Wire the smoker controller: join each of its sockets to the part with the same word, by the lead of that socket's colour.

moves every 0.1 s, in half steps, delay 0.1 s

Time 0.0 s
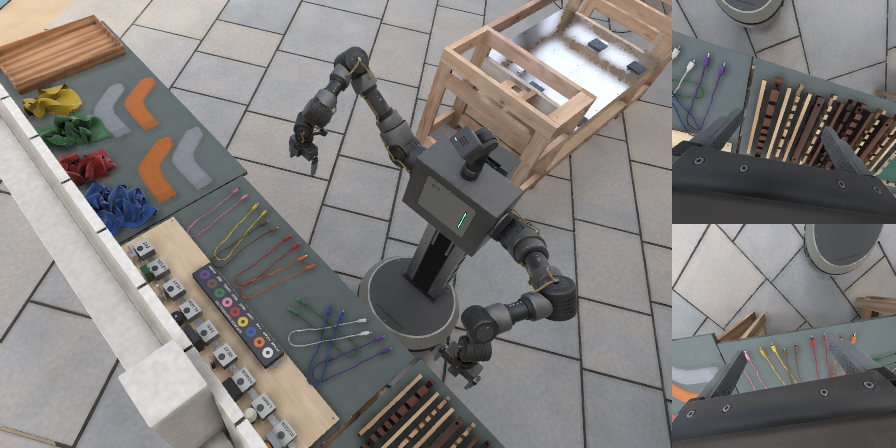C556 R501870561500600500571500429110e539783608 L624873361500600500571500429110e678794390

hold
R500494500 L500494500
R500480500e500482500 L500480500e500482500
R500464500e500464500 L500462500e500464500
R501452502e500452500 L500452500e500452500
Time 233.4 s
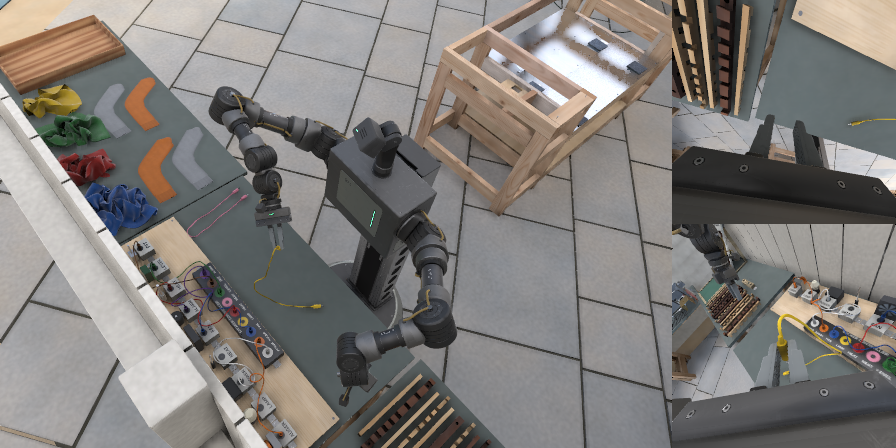C556 R483849448517560422402520495012e435793551 L555884361522594526424500565028e591795369

R434596441474550537500
R435600439477548532500
R436606438483548520500e553556334
R438610442487546510500e566560344
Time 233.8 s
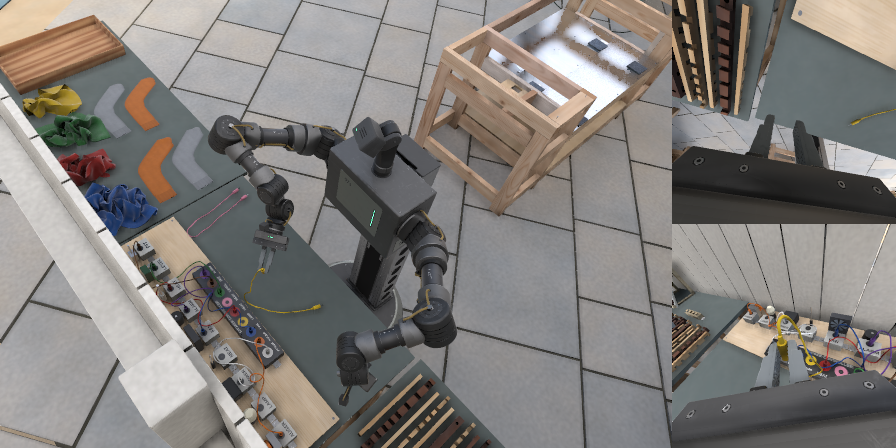C556 R470868437476547415404499527012e438801523 L555884361522594526424500565028e591795369

R442608451489546505500e574586353
R448600459487544506500e584612362
R458592468487540506500e622584354
R467582473488534507500e659542358
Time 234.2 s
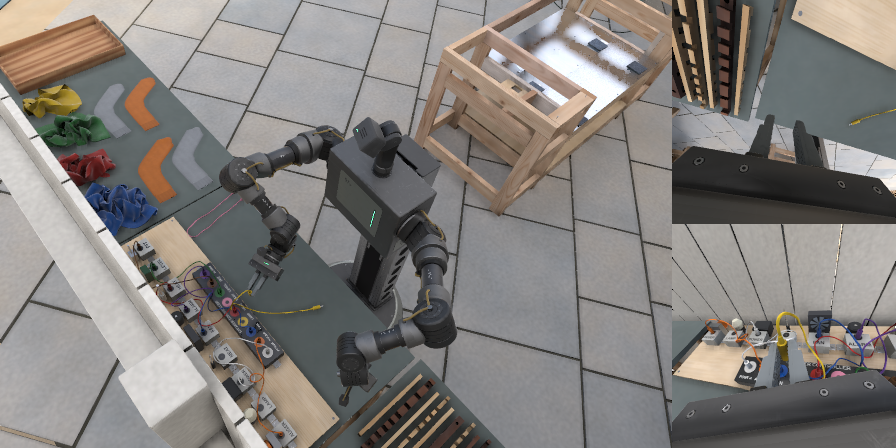C556 R460889427450539423416498554012e451817494 L555884361522594526424500565028e591795369

R471570478489532509500e661534383
R472564481491530508500e623556421
R477570486492524506500e566580461
R481578491494516502500e517590493
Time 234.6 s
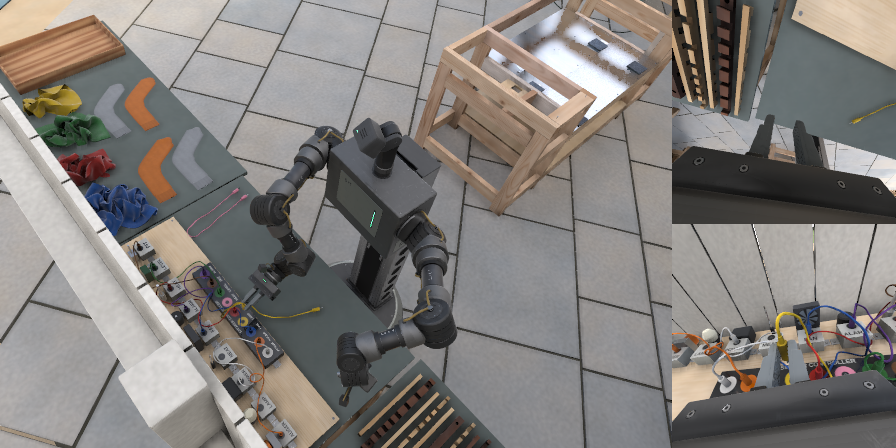C556 R455905422433531432429499570012e478827472 L555884361522594526424500565028e591795369

R486570497e491576508
R489544500e480548515
R496518500
hold
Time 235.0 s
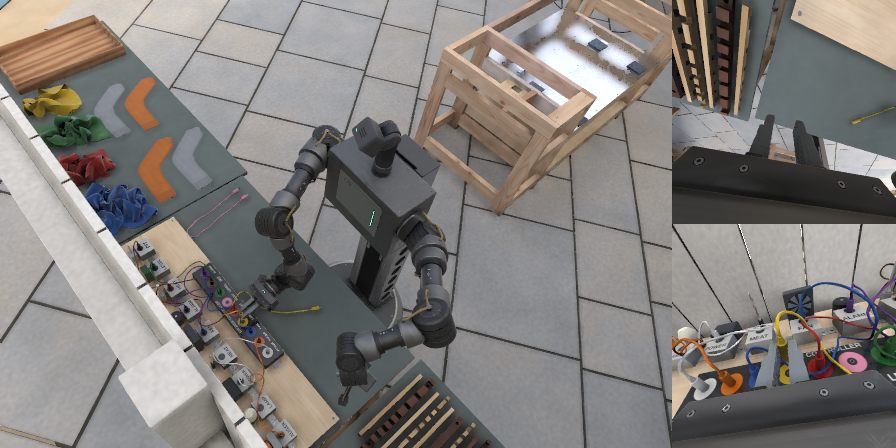C556 R452917420428528437434500575012e479841472 L554884361522594526424500565028e591795369

hold
hold
hold
hold
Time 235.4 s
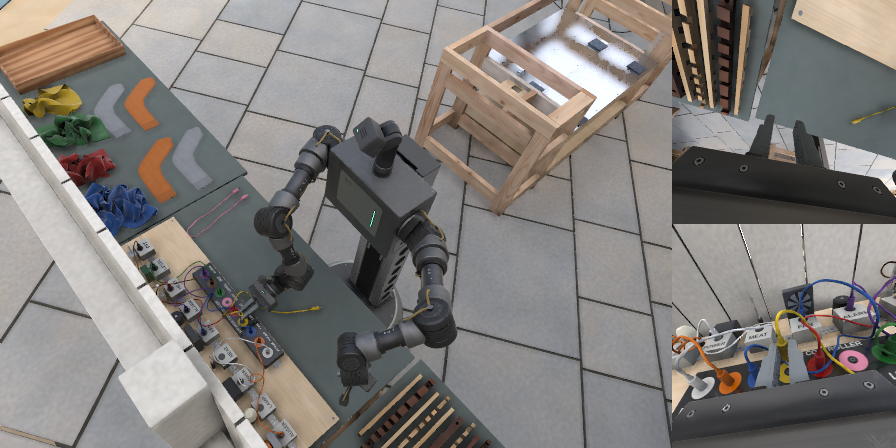C556 R452918420428528436434500575012e478841472 L555884361522594526424500565028e591795369

R504504498
R507506497498500501500e500518504
R507514497e493528509
R504522498e489528509
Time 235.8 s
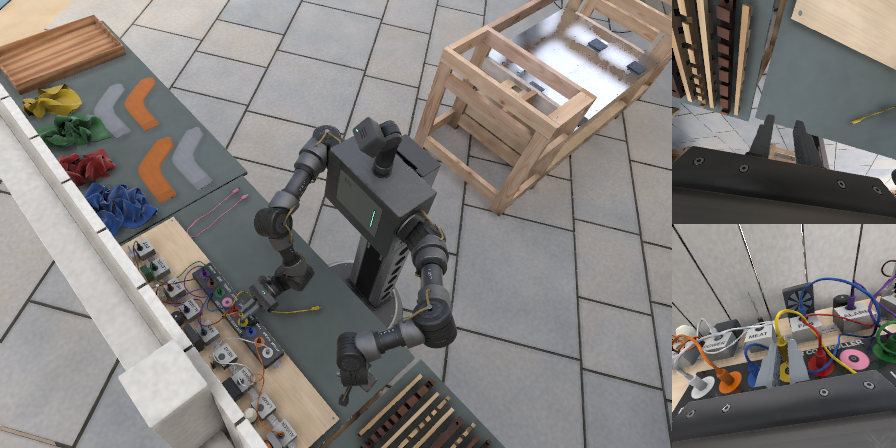C556 R452919420428528436434500575012e478843472 L555884361522594526424500565028e591795369

R500524500e491526510
R501518502e492518508
R499510503e491512508
R496504500e489506509
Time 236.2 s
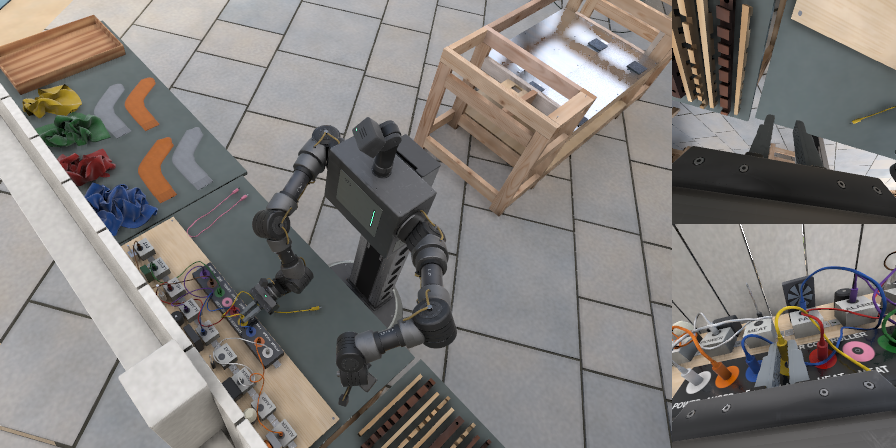C556 R453923420428528436434500575012e477848474 L555884361522594526424500565028e591795369

R488500498e484498509
R481500497e482490508
R477498497e480486509
R480498498e481490510
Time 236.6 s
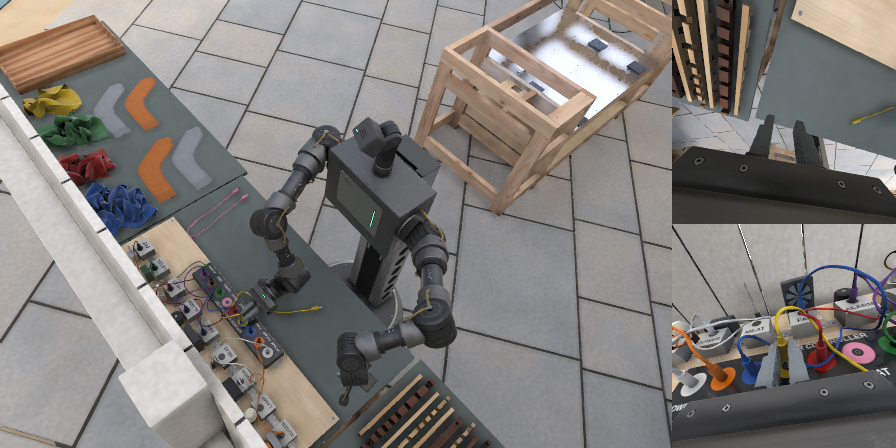C556 R451923419428528436434500575012e474848475 L555884361522594526424500565028e591795369

R494496501e487498510
R510492502e485508511
R518486506e477518518
R517482508e472526527
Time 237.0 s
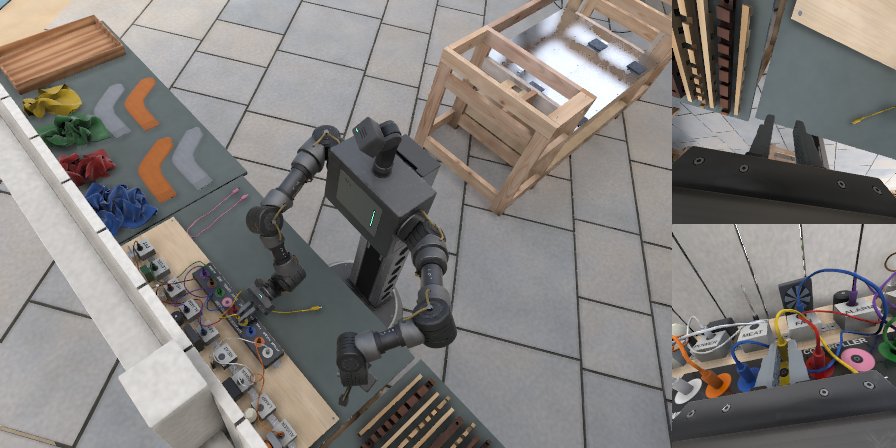C556 R449922419428528436434500575012e470847477 L555884361522594526424500565028e591795369

R510486509e480520519
R504494505e492510508
Re499504503
hold
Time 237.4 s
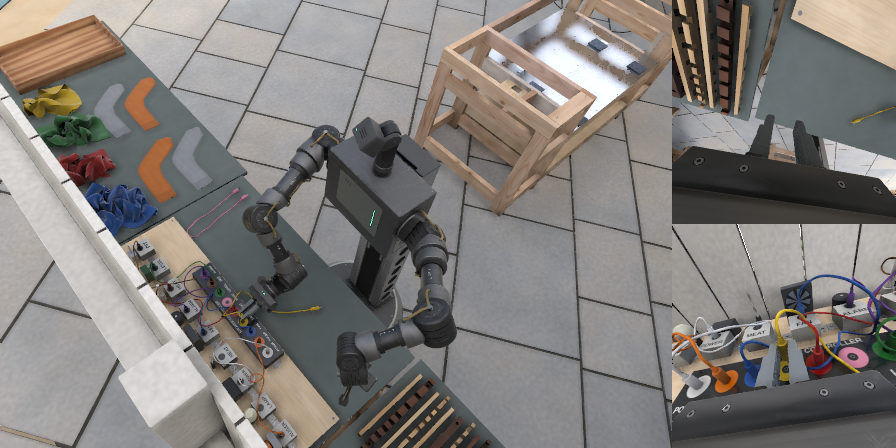C556 R451920420428528436434501575012e466850481 L555884361522594526424500565028e591795369

hold
hold
hold
hold
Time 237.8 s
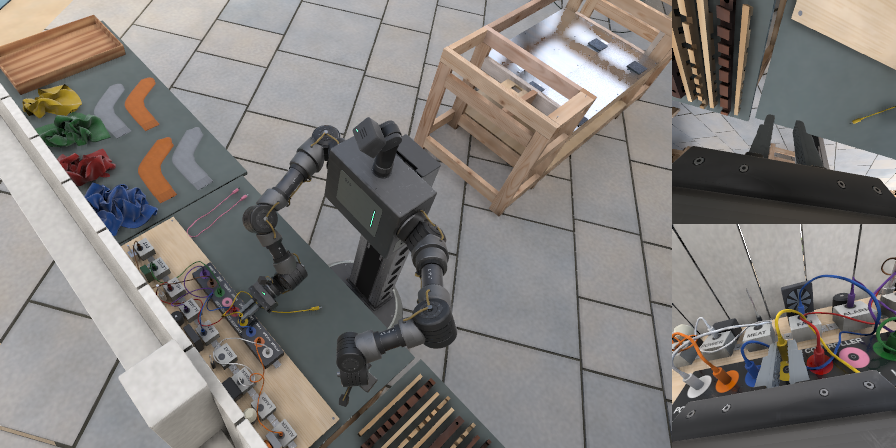C556 R452920420428528436434500575012e466851481 L555884361522594526424500565028e591795369

R505510496501500502500
R507518495e508514499
R507520495e503516503
R502514499e497512508
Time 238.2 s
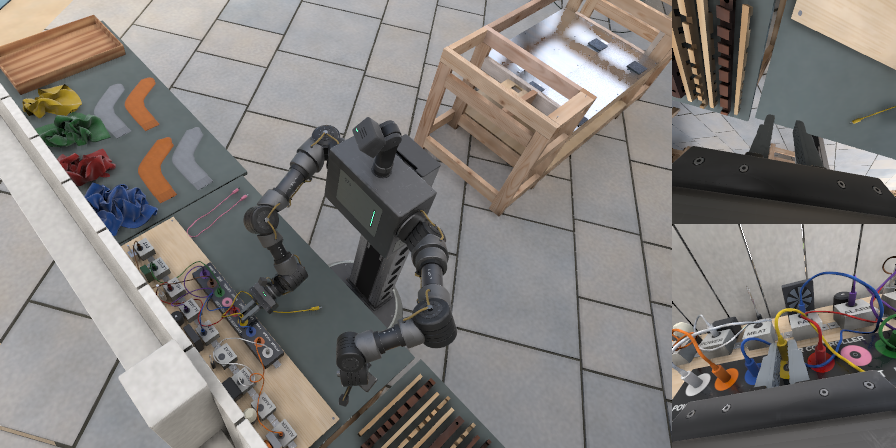C556 R452922420428527436434500575012e468852481 L555884361522594526424500565028e591795369

R500510500e497508508
R499510503e497504503
R501508502e495504504
R501510502e495506504
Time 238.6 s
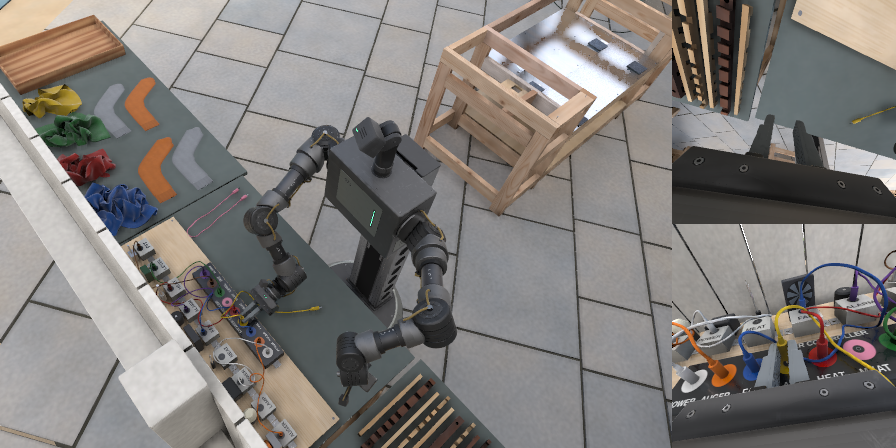C556 R453924419428527436434500575012e467854482 L555884361522594526424500565028e591795369

Re497506503
hold
hold
R500510500
